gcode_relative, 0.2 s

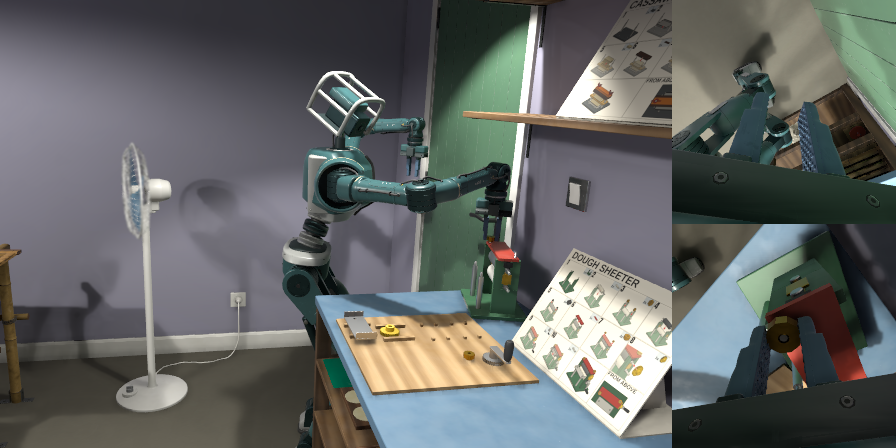R 541 -264 209, 0 0 -100, 96 -26 0, 25. L 329 357 319, -1 0 -100, 86 -52 -1, 27. Base. Camera 129 -1989 630, -5 97 -23, 100 6 4

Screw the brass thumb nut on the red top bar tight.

T1 G91 G1 X-0.3 Y0.0 Z-0.1 A-0.1 B0.0 C-0.2 S36.2
